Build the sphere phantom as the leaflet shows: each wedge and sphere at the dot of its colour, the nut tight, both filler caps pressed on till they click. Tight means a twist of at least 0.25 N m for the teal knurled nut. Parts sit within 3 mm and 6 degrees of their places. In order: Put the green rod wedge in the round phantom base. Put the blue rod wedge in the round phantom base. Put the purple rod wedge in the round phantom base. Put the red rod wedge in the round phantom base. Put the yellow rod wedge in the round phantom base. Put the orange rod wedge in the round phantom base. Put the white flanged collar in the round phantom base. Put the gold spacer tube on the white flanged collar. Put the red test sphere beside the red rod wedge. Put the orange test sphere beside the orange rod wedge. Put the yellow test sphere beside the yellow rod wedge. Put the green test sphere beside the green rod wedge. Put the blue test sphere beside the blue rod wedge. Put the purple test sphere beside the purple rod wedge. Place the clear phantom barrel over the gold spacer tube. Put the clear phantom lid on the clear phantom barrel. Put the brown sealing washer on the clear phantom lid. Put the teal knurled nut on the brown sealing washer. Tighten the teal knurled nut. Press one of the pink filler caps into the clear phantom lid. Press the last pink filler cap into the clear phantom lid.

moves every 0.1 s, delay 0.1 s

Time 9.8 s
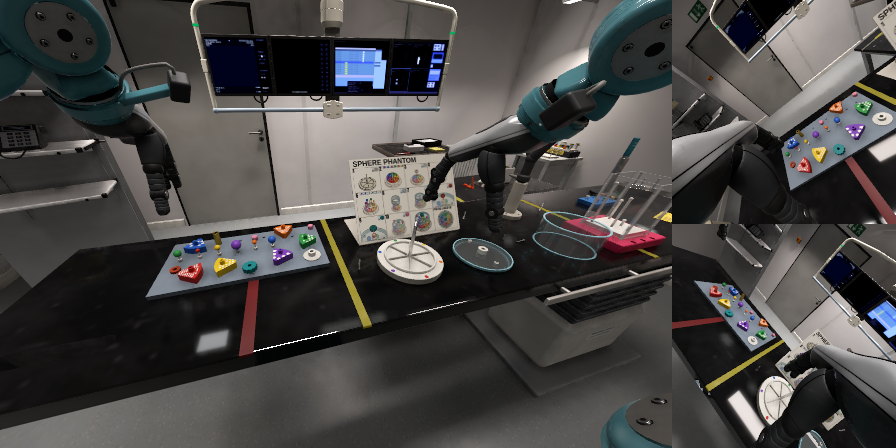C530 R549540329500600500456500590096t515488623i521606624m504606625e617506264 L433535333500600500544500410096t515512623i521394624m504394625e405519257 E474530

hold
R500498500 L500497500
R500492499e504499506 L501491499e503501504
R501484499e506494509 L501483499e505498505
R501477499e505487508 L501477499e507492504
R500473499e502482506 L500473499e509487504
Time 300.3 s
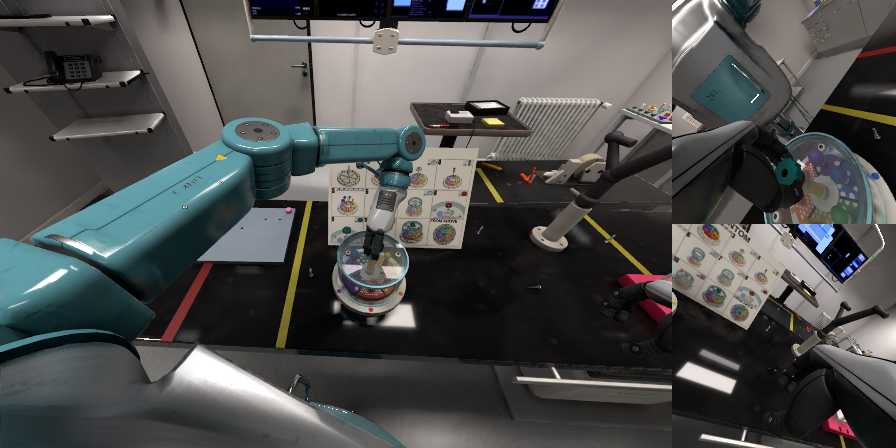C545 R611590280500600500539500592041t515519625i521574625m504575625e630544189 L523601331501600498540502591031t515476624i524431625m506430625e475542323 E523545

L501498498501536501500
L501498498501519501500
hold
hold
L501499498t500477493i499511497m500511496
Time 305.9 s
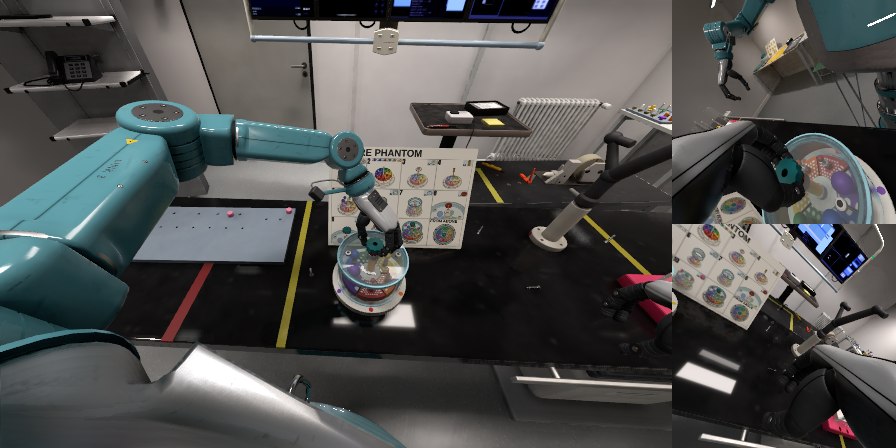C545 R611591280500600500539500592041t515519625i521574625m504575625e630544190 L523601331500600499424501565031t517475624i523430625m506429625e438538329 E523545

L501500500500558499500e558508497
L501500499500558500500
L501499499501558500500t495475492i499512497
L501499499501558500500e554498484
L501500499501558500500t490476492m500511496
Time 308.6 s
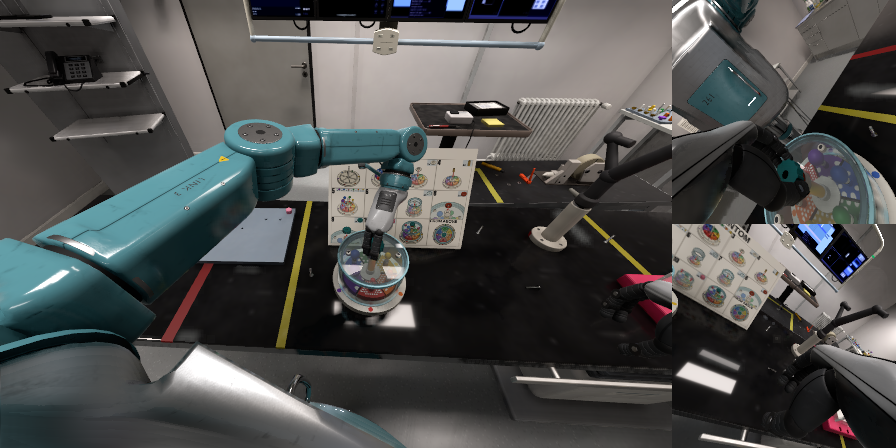C545 R611591280500600500539500592041t515519625i521574625m504575625e630544190 L523601331502600497536502593032t523477624i523430625m505430625e473543324 E523545

L501499500t497502500i500497500m500497500
L500495500t495509500i500491500m500492500
L499491500501499500500t493510500i500492500m501493500
L495488501501496500500t494508500
L490488503500491500500t497502500
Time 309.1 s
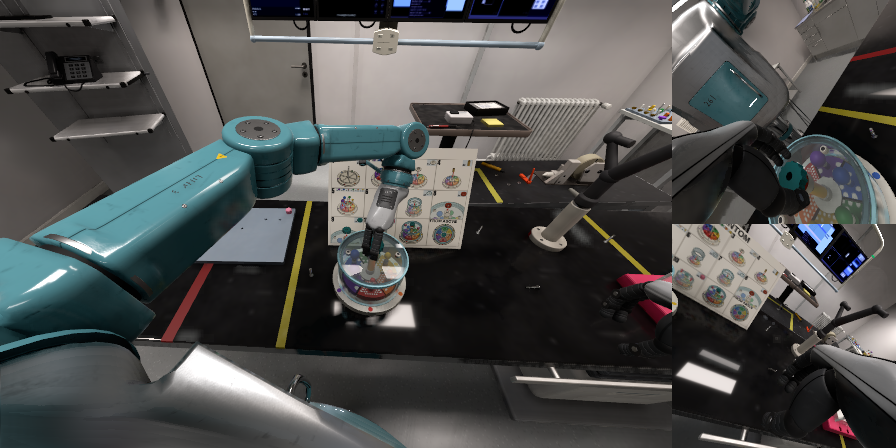C545 R611591280500600500539500592041t515519625i521574625m504575625e630544190 L522598331502600498535501594050t517486624i524422625m506421625e473542324 E523545

L482490506500484500500t499499500
L475494508500477500500
L470496510500472500500e448494509
L468498511500469500500
L468499512500468500500
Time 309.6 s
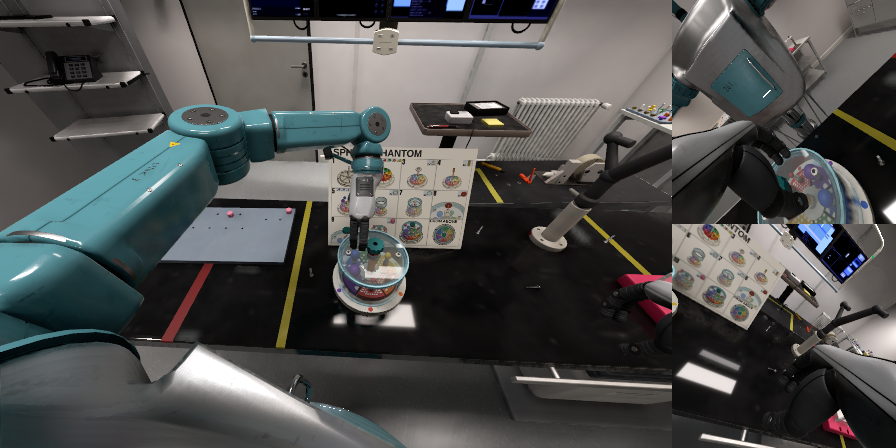C545 R611591280500600500539500592041t515519625i521574625m504575625e630544190 L511594335502600500499500600051t515486624i524421625m506420625e455539328 E523545

L468501513499467500500
L468502514499468500500
L468503515500468500500e451499491
L469505516500468500500e454498488
L470506516500468499500e457500486
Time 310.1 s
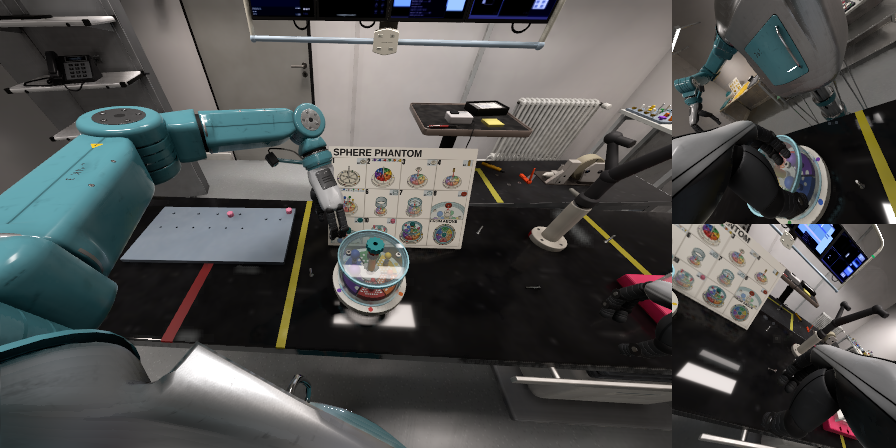C545 R611591280500600500539500592041t515519625i521574625m504575625e630544190 L496595342502600501448500585051t515486624i524421625m506420625e427539327 E523545

L470508517500468499500
L470510517500468500500
L471510518500468500500
L472510518500468500500
L471511518500468500500
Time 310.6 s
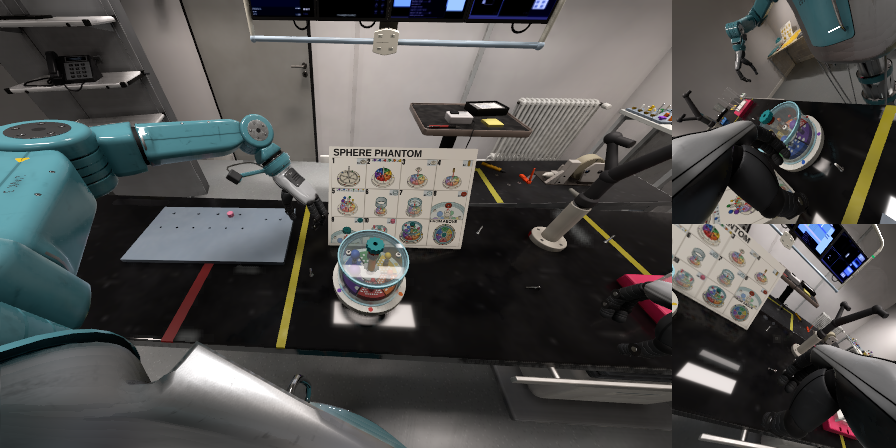C545 R611591280500600500539500592041t515519625i521574625m504575625e630544190 L479600352502600502407501536051t515486624i524421625m506420625e406540318 E523545

L471511518500468500500e474499480
L471510518500468500500e477498481
L471509517500468500500e479500481
L470510517500468500500e480501481
L470509517501468500500e484500484
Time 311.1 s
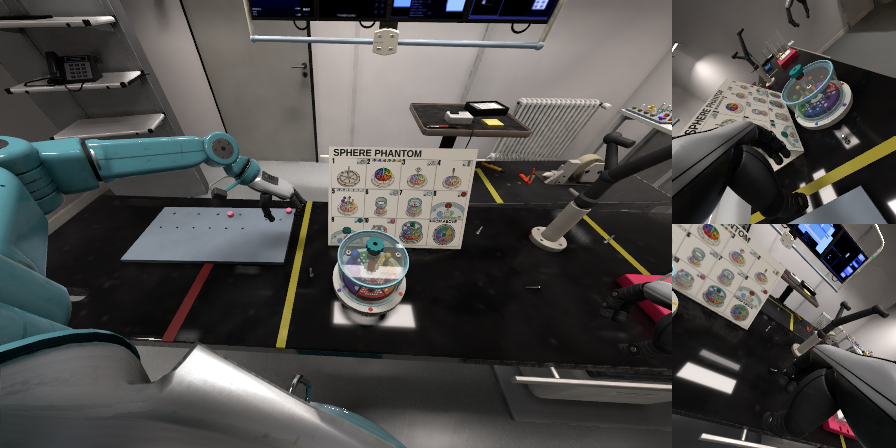C545 R611591280500600500539500592041t515519625i521574625m504575625e630544190 L464606361500600502402501478051t515486624i524421625m506420625e393541308 E523545

L471508517500468500500
L471508517500468499500
L471508517500468500500
L470508517500468500500
L470507517500467500500
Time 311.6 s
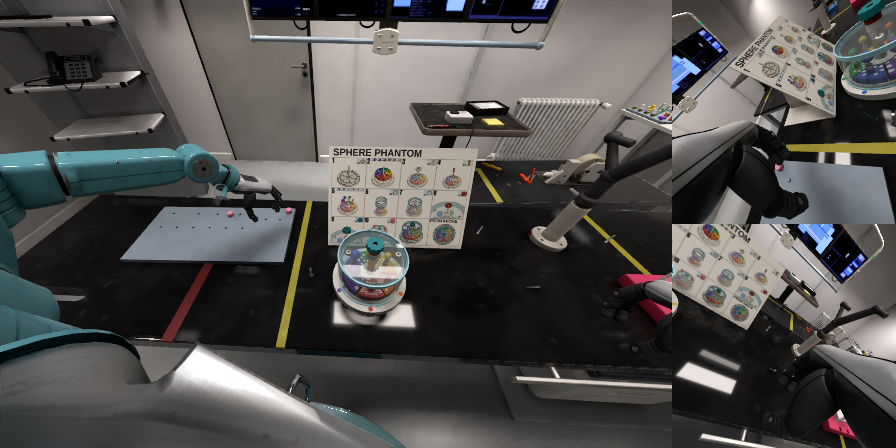C545 R611591280500600500539500592041t515519625i521574625m504575625e630544190 L448610370500600501430501428051t515486624i524421625m506420625e387541301 E523545

L470508516500467500500
L470507517500467500500
L470507517500468500500
L471508517501468500500
L470509517501467500500
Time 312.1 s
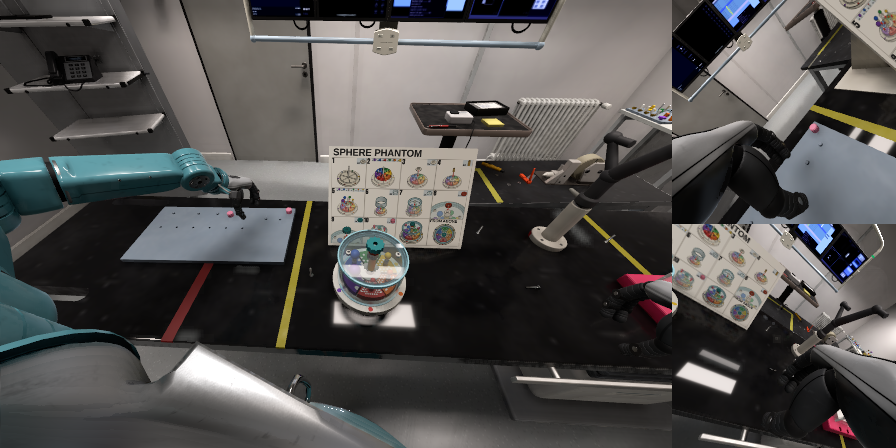C545 R611591280500600500539500592041t515519625i521574625m504575625e630544190 L432614379500600501481501402051t515486624i524421625m506420625e385542300 E523545

L470508517500467500500e509499511
L471508517500467500500e512499514
L471508517500468500500e513500514
L471510516500469500500e515502515
L474508514500472500500
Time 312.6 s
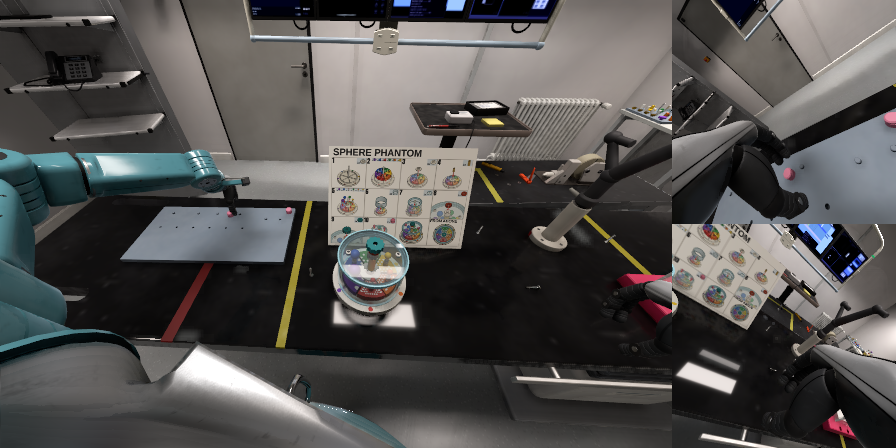C545 R611591280500600500539500592041t515519625i521574625m504575625e630544190 L417618388500600501539501408051t515486624i524421625m506420625e390542305 E523545

L478507513500475500500
L482506511500480500500
L486505508501484500500
L490504505501489500500
L494502503500493500500
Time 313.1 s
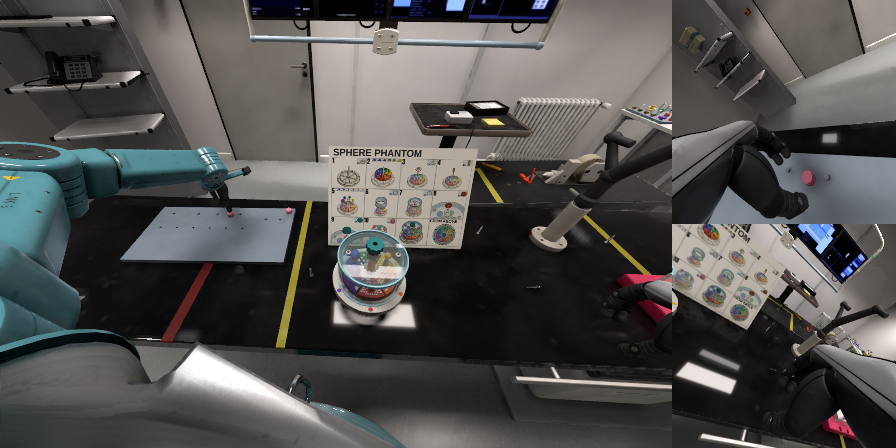C545 R611591280500600500539500592041t515519625i521574625m504575625e630544190 L406622393500600501571500430051t515486624i524421625m506420625e398545312 E523545

hold
L500500501
hold
L500500500
hold
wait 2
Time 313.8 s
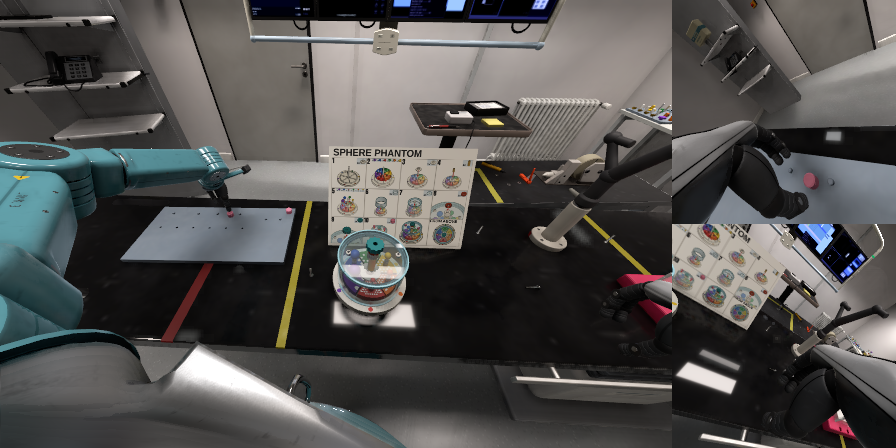C545 R611591280500600500539500592041t515519625i521574625m504575625e630544190 L405622394500600501574500433051t515486624i524421625m506420625e400545313 E523545

L501505501500499501500t500495500i500504500m500504500
L502511502
L503517503500499500500t500495500i500504500m500504500
L503519502500498500500t500496500i500504500m500504500
L503518501t500496500i500504500m500504500
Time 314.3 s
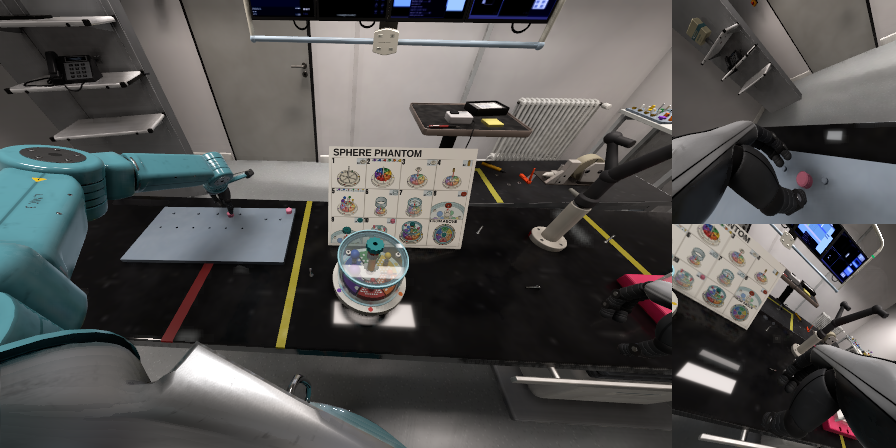C545 R611591280500600500539500592041t515519625i521574625m504575625e630544190 L406627395500600500575500434042t515482624i524425625m506425625e402547315 E523545

L501514501t500496500i500504500m500504500
L500510501t500494499i500502500
L500507500t500499500
Lt500495499i500502500m500502500
Lt500489498i500506500m500506499
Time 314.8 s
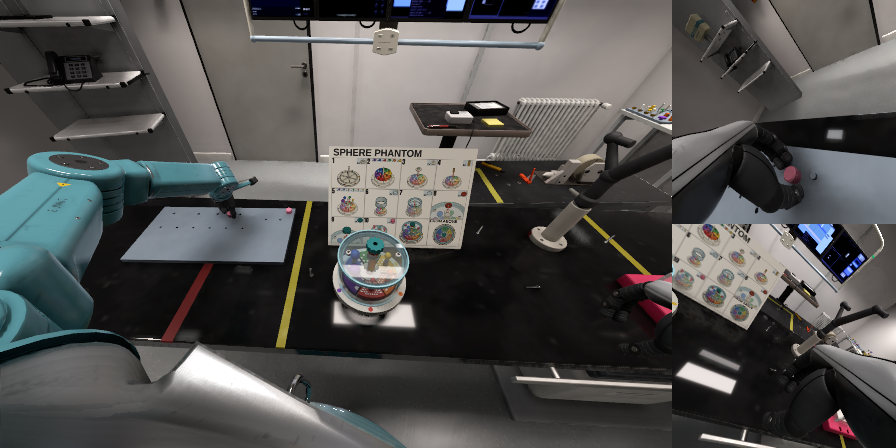C545 R611591280500600500539500592041t515519625i521574625m504575625e630544190 L407633395500600500576501434032t516476624i523429625m506429625e405551317 E523545

Lt500499500i500500501m500501500
Lt500505501m500498500
Li500497500m500496501
Lt500498501i500506500m500504501
Lm500504500
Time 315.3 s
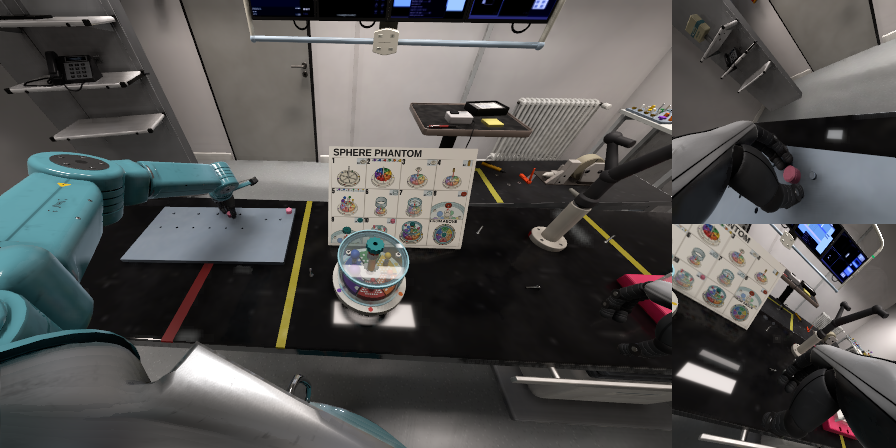C545 R611591280500600500539500592041t515519625i521574625m504575625e630544190 L407633395500600500576501434032t515476624i524430626m506429625e405551317 E523545

Lm500505500
Lt500495500i500506500m500505500
Lt499495500i500506500m500505500
Li500506500m500505500
Lt500500499i500502500m500505500
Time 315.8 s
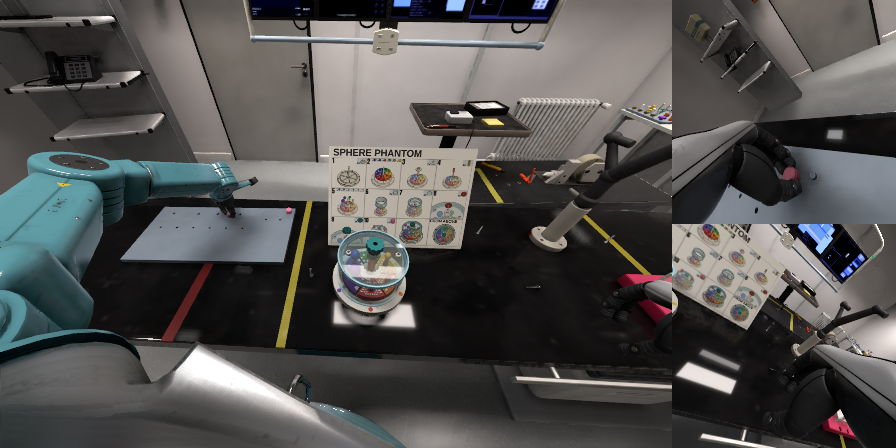C545 R611591280500600500539500592041t515519625i521574625m504575625e630544190 L407633395500600500576501434016t515469625i524439626m506438625e405551317 E523545

Lt501495499i500504499m500502500
Lt502486496i499507497m500504497
Lt502479493i498510496m499506496
Lt501483495i498508497
hold
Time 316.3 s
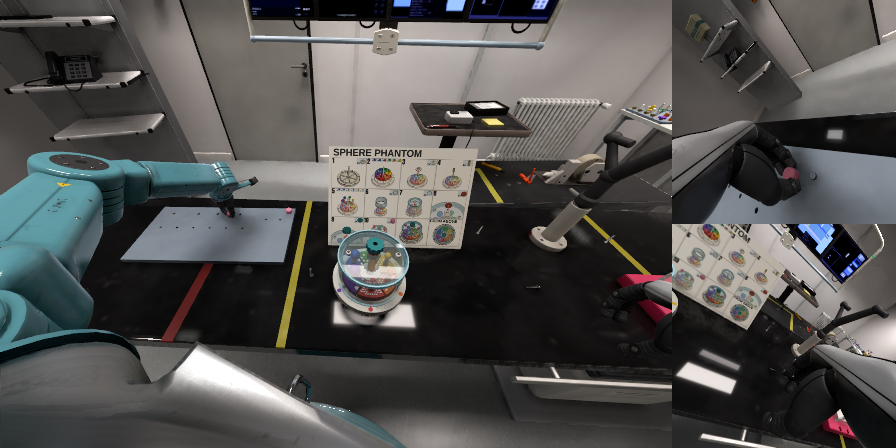C545 R611591280500600500539500592041t515519625i521574625m504575625e630544190 L407633395500600500576501434013t515468624i524441626m506439625e405551317 E523545

Lt502486496
hold
hold
L500496500
L500492500
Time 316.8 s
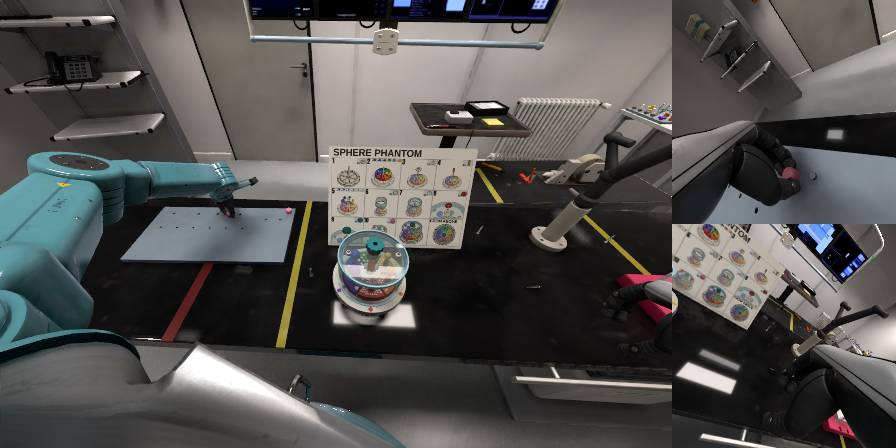C545 R611591280500600500539500592041t515519625i521574625m504575625e630544190 L407633395499600500576501434012t515468624i524441626m506439625e405551317 E523545

L502487499
L507485497500501500500
L519485492499503500500e495488498
L533486487499505500500e496487498
L544486482500506500500e498490500
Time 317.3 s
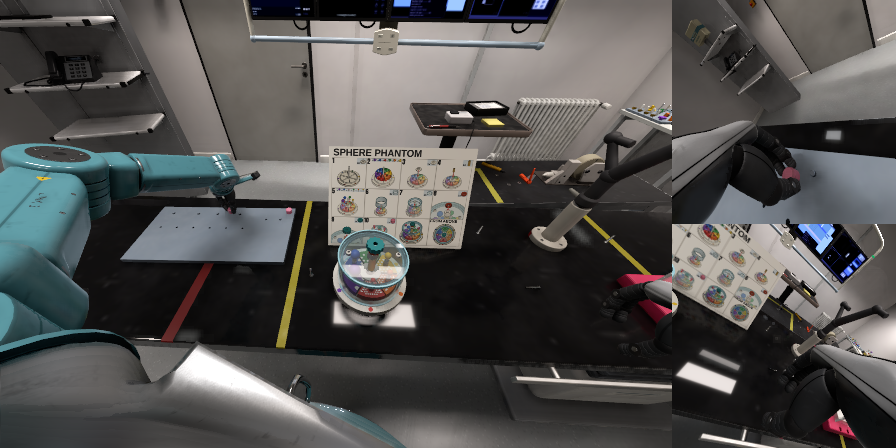C545 R611591280500600500539500592041t515519625i521574625m504575625e630544190 L413626393500600500573500432012t515468624i524441626m506439625e403547316 E523545

L551485479500507500500t502483495i498509497
L554484477500508500500t502481493i498510496m500508497
L555485477499508499500t502479493i498511496m500509497
L555485477499508499500e512493508
L555485477499508500500m500509496e516492510
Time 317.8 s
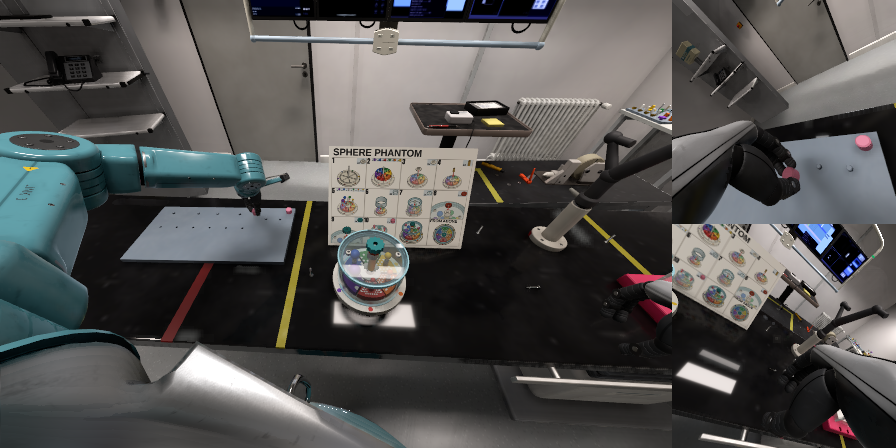C545 R611590280500600500539500592041t515519625i521574625m504575625e630544190 L439618381500600500564500423012t515467624i524441625m506439625e403543316 E523545

L555485476500508500500e520493512
L555486476500508500500e522495512
L554485477499508500500t502482493m500508496e526494513
L555484478499508500500t502484495i498509497m500507497e529493513
L555484478499508500500t502486495i498508497m500506497e534494513
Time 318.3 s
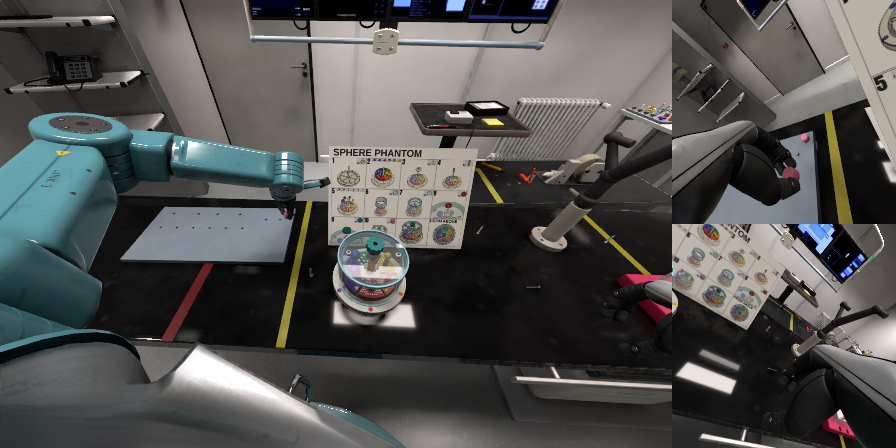C545 R611590280500600500539500592041t515519625i521574625m504575625e630544190 L468610369500600501552501415012t515467624i524441625m506439625e414539322 E523545

L555483479500508499500e535492511
L555482480500508499500
L555482480500508500500m500506498
L555483480500507500500
L555483479499507500500e545492503
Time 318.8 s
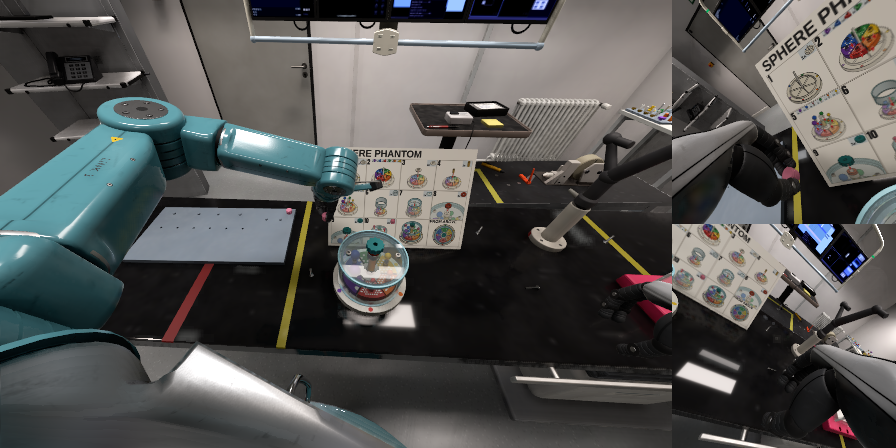C545 R611591280500600500539500592041t515519625i521574625m504575625e630544190 L497601358500600501539501408013t515468624i524441625m506439625e434537328 E523545

Re500502500 L554485477499508500500e545491501
L553488473500509499500t502483495i499510497m500508497e545494498
L550494468500509500500t502481494e542499496
L547494466500509499500e541496493
L539500465500508500500t502486496i498508497m500507497
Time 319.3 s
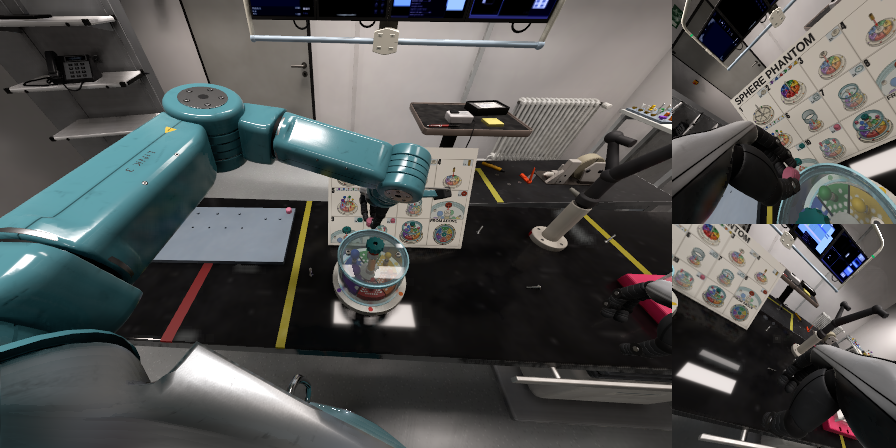C545 R611590280500600500539500592041t515519625i521574625m504575625e630544189 L524594344500600500525500403012t515467624i525441626m507439625e457533328 E523545

L532503468500507499500
L523511475500505499500
L515515484500504500500
L507515492500502500500
L502511497
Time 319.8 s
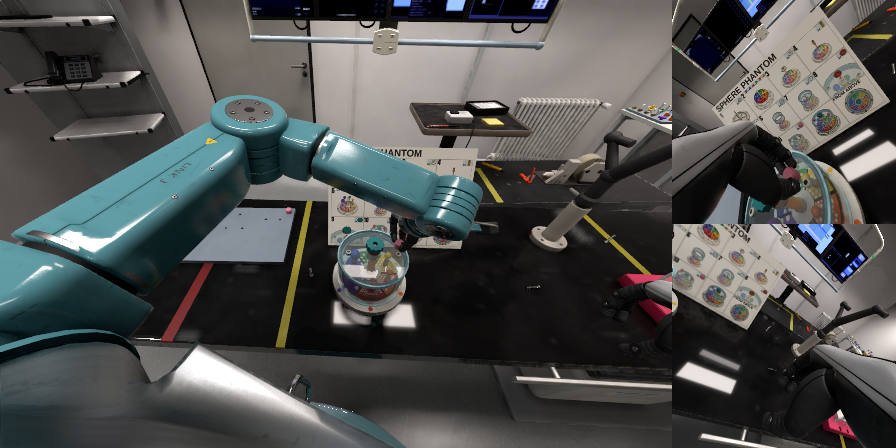C545 R611591280500600500539500592041t515519625i521574625m504575625e630544190 L537599331500600500515500401012t515468624i524442625m507439625e472535324 E523545

L500506499
hold
hold
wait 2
L500501500
L500503500
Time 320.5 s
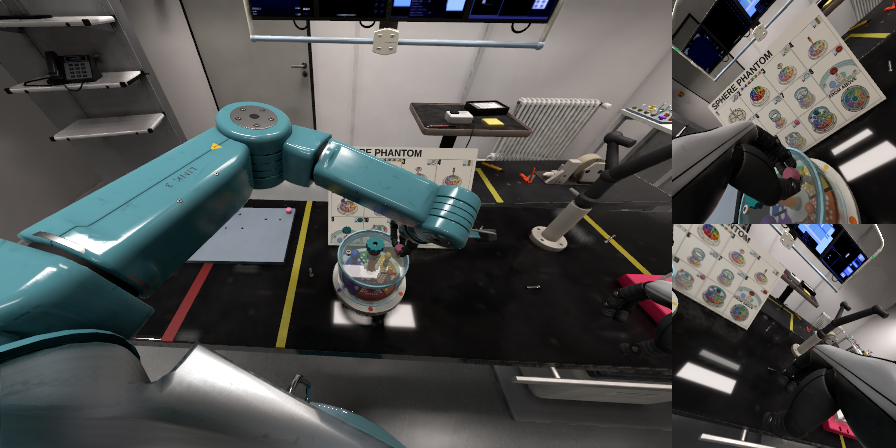C545 R611590280500600500539500592041t515519625i521574625m504575625e630544190 L538601330501600500515500401012t515468624i524442625m507439625e472537324 E523545

L501504500
L501505500
L501505500
L501505500
L500505500t503485495m499507497
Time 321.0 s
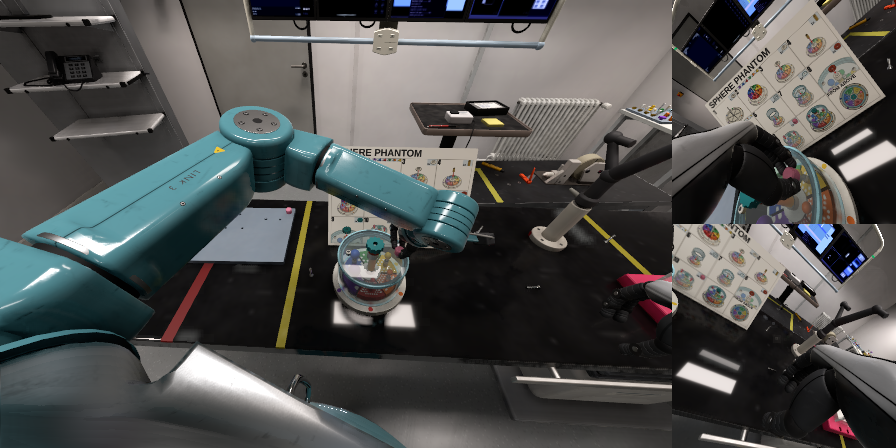C545 R611590280500600500539500592041t515519625i521574625m504575625e630544190 L538603330500600500515500401012t515468624i524442625m507439625e473539324 E523545

L500505500
L500505501
L500505501
L500505500
L500504500
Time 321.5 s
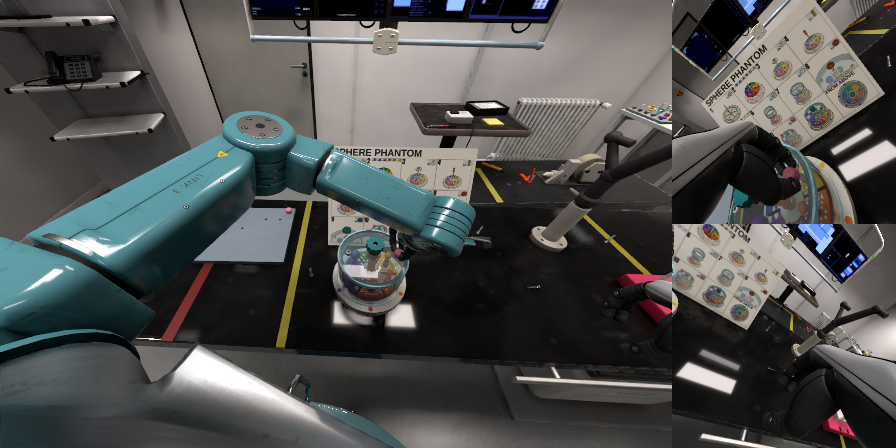C545 R611590280500600500539500592041t515519625i521574625m504575625e630544190 L538606330500600500515500401012t515468624i524441626m506439625e473540324 E523545

L500503500
Lt502483495i498509497m500507497
L500500500t503480493i497511496m500509496
hold
hold
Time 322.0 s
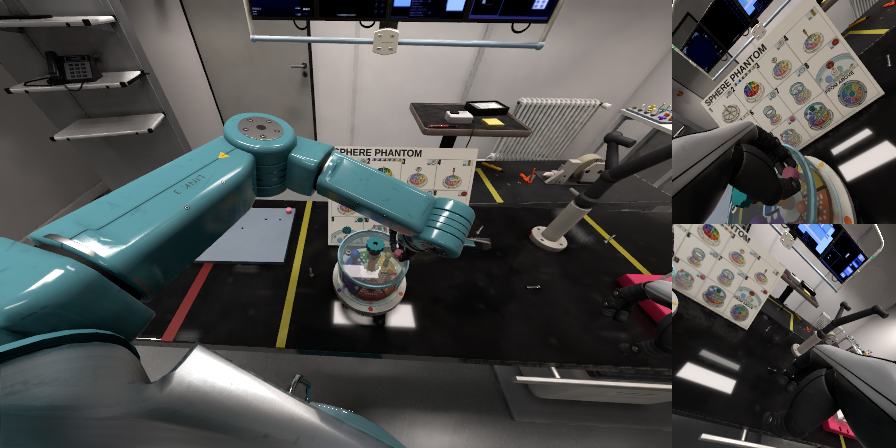C545 R611590280500600500539500592041t515519625i521574625m504575625e630544190 L538606330501600500515500401012t516467624i524441625m507439625e473541324 E523545

hold
hold
hold
L499502500t502485496i499508498m499506498
L499504500
L500505500t502484495i498509497
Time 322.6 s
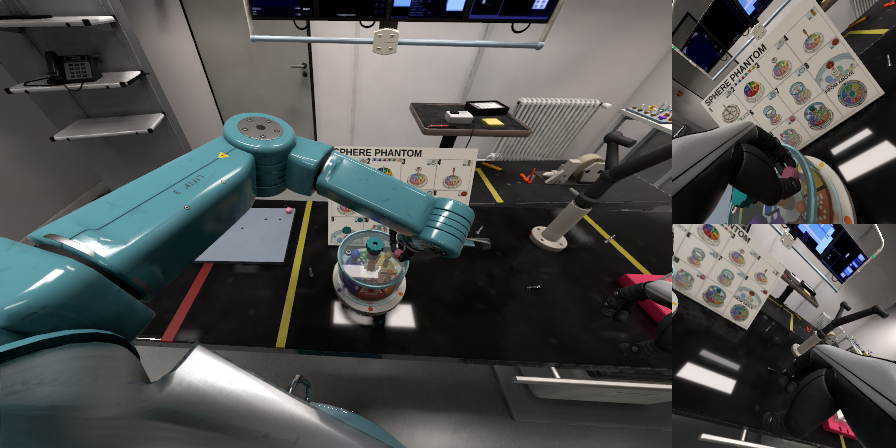C545 R611590280500600500539500592041t515519625i521574625m504575625e630544190 L538607330501600500515500401012t516467624i524441626m506439625e473541324 E523545

L500506500t502482494i498510496m500508497
L499507500t502481493i498511496
L499507500t502480493i498511496m500509497
L500507500500500501500m499509496
L500508500
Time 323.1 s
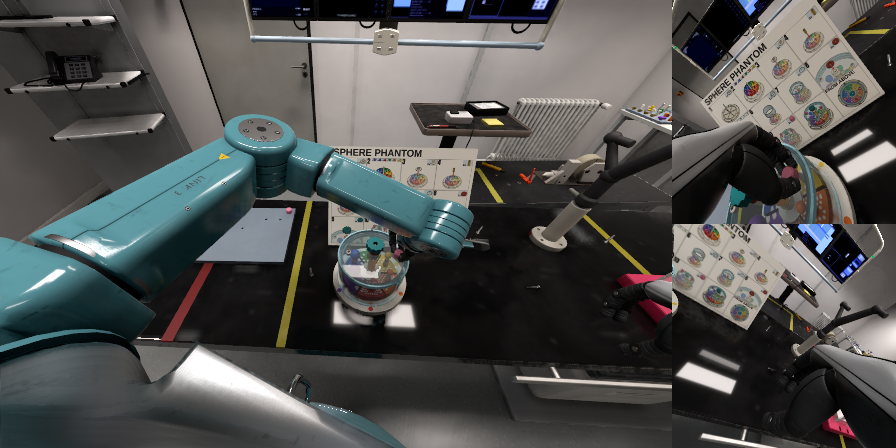C545 R611590280500600500539500592041t515519625i521574625m504575625e630544190 L538607331501600501515501401011t516467624i524442625m507440625e473541324 E523545

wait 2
L499506500
L499505500
L499502500
L499500500
L500499500
L500498500
Lt501486495i498508497m500506498
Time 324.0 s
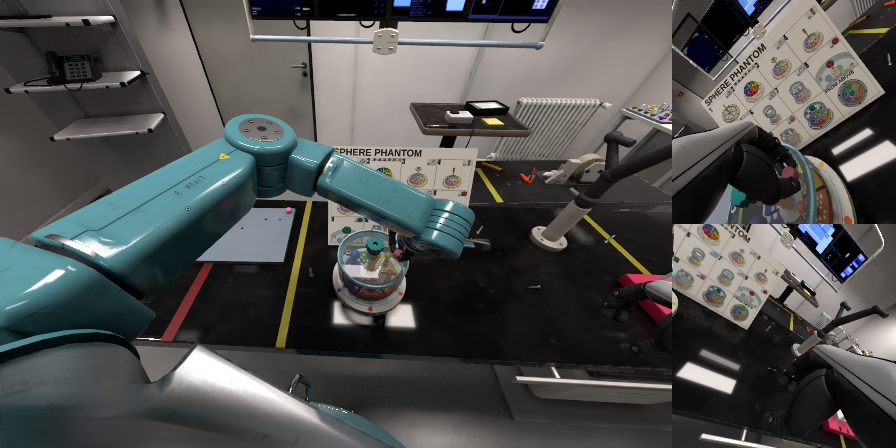C545 R611590280500600500539500592041t515519625i521574625m504575625e630544190 L538607330500600501515501401011t515467624i524442625m506440624e473541323 E523545

hold
Lt501484494i498510496m500507497
Lt501481493m500508496
Lt502479493i498512496m500509496
Li497511496
hold
Lt501490497i498506498m500505498
L499498500t500500499i501500500m500501500
Lt500501500i501499500m500499500
Lt500501500i500499500m500498500
Lt500501500i500498500m500498500
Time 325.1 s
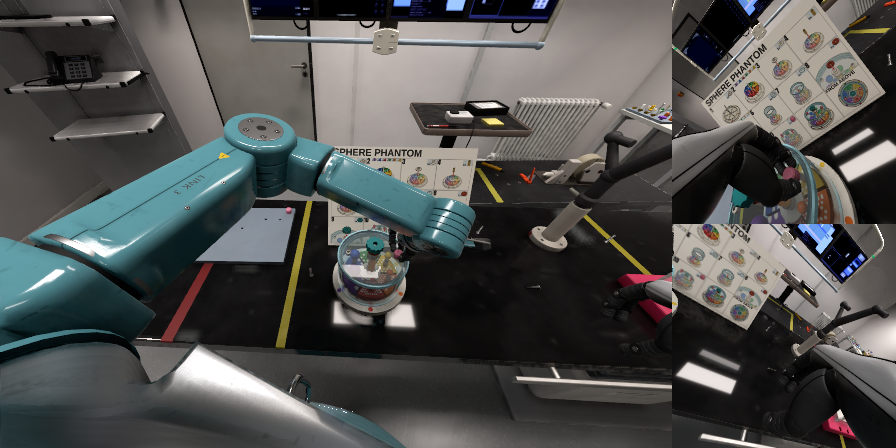C545 R611590280500600500539500592041t515519625i521574625m504575625e630544190 L538606330500600501515501401015t516469624i525440626m506439625e473541323 E523545

Lt500502500i500498500m500497500
L500498500t500508500i500489499m500492500
L500494500i499490499m500493500
L499489502t500505500i499493500
L497485505
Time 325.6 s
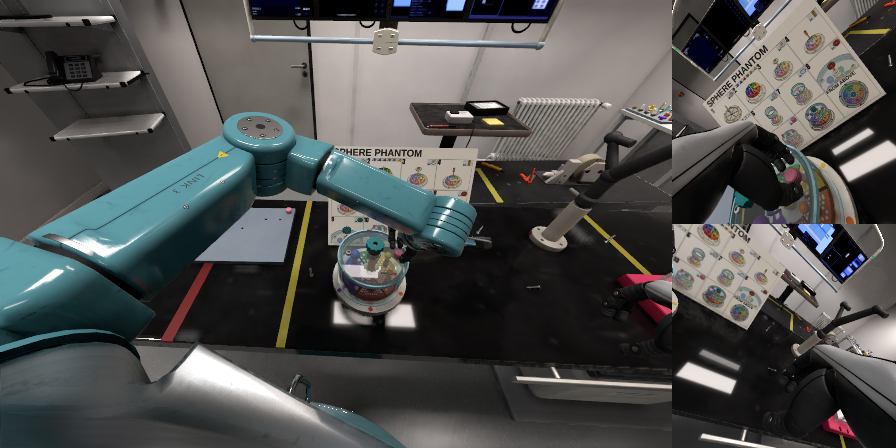C545 R611590280500600500539500592041t515519625i521574625m504575625e630544190 L538605330500600501515501401030t515476624i525431625m506431625e473540324 E523545

L491482513
L484480524
L474482534500499500500e469485508
L465488539
L458496538
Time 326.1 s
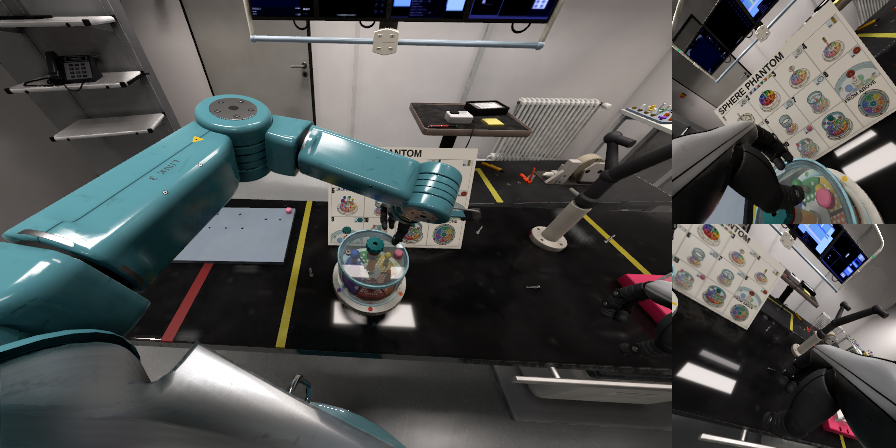C545 R611591280500600500539500592041t515519625i521574625m504575625e630544190 L531596340500600501516501401033t515477624i524429626m506430625e464535326 E523545

L453507534
L452514531e452506503
L451519529e454506499
Re500499500 L452519529e456507497
L453518530500500500500e458505494
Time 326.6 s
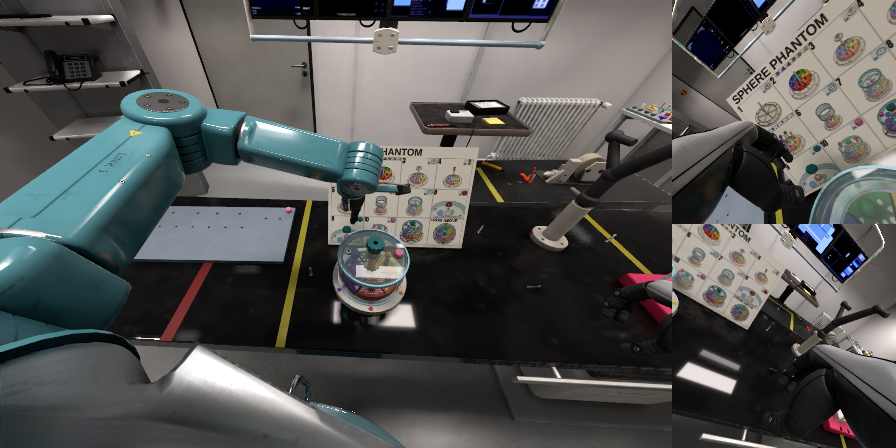C545 R611590280500600500539500592041t515519625i521574625m504575625e630544189 L507600358500600501516501401033t515477624i524429626m506430625e440536329 E523545

L453522531
L454517534
L454518534500500500500
L455517535
L456517535e481505493
